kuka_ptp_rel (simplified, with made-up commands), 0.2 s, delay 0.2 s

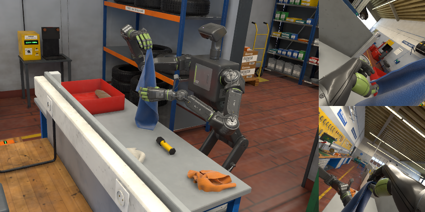R joints 84 23 -27 72 120 -82 -27, 481 -53 1341, -12 71 -70, 6 71 70, 0, tips 16 44 123, 23 57 125, 5 55 125, -12 51 122, -28 53 109. L joints 45 38 -43 114 47 -30 101, 526 10 1123, 10 -99 -10, -100 -10 0, 33, tips 15 -23 125, 21 -71 125, 4 -72 125, -13 -73 122, -27 -74 109. Torso joints 430. Base. Camera 1400 1464 1670, -52 -77 -36, -84 53 8

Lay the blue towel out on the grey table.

R: PTP_REL {A1 0.11, A2 -0.03, A3 -0.01, A4 -0.06, A5 0.00, A6 -0.01, A7 0.04}
L: PTP_REL {A1 0.11, A2 -1.46, A3 0.00, A4 -0.41, A5 -1.09, A6 -0.79, A7 0.26}
L: GRIP(33.7)
